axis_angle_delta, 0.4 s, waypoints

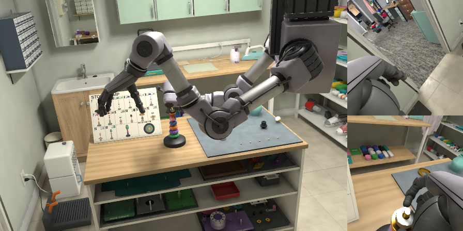R 605 -318 203, 35 -13 -93, -47 -88 -5, 20, tips 16 22 108, 23 71 109, 5 43 74, -11 40 65, -27 38 59. L 593 425 536, 0 0 -100, -100 0 0, 96, tips 15 12 123, 26 -105 124, 5 -106 125, -16 -106 122, -40 -102 103. Base. Camera 254 1270 901, 19 -89 -41, -98 -18 -8

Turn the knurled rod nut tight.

right position: 0.0 -0.1 -0.1; rotation: -0.01 -0.01 1.00 52.8; thumb: 0.0 0.0 0.0; index: 0.0 0.1 0.0; middle: 0.0 0.0 0.0; ring: 0.0 0.0 0.1; little: 0.0 0.0 0.0
left position: 0.0 0.0 -0.1; rotation: 0.70 -0.39 0.60 0.1
base: 0.0 0.0 0.0
